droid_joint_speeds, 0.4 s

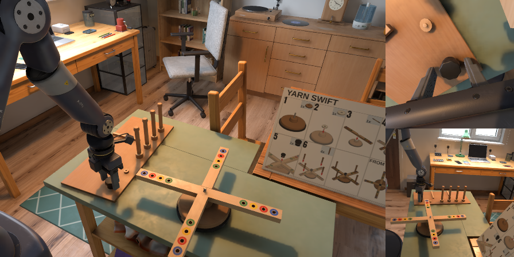R joints 2 47 105 -1 28 12, 435 -12 34, 0 -1 -100, -23 -97 1, 52. Torso joints 491. Base. Camera -12 -517 682, 74 35 -57, 45 -89 2

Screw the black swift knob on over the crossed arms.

[0.02, 0.02, 0.00, 0.04, -0.02, -0.05, 0.89, 0.000, 0.000, 0.000, 0.000]
